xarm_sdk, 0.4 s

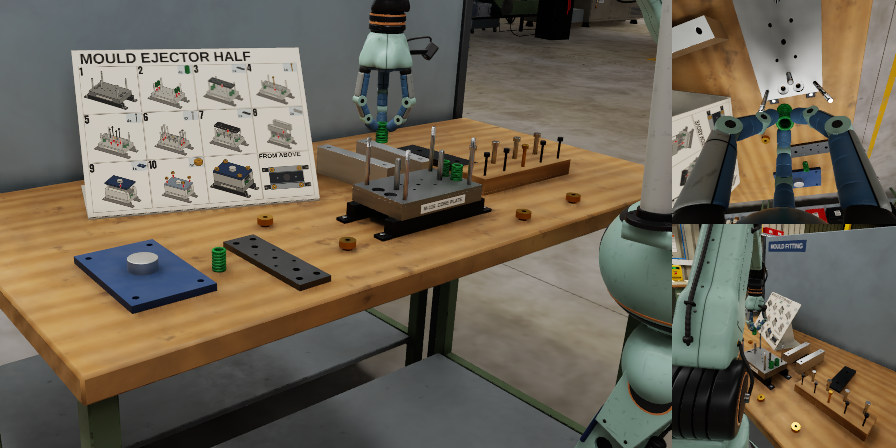R 352 381 1081, -1 1 -100, -76 65 1, 16, tips 0 -15 146, 15 8 146, -13 8 147. Base. Camera -606 1267 1380, 72 -60 -35, -63 -78 4
arm.set_servo_cartesian([352.0, 380.8, 1081.2, 179.2, -0.2, -130.4])
arm.set_gripper_position(95)
arm.move_thumb(0.0, -15.3, 146.5)
arm.move_index(15.0, 8.3, 146.4)
arm.move_middle(-13.2, 7.6, 146.9)
base.move(0.0, 0.0, 0.0)

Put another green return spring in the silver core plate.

arm.set_servo_cartesian([352.6, 380.7, 1059.9, 179.4, -0.1, -130.5])
arm.set_gripper_position(5)
arm.move_thumb(0.0, -3.9, 140.8)
arm.move_index(1.3, 0.6, 139.0)
arm.move_middle(1.7, -0.5, 138.8)
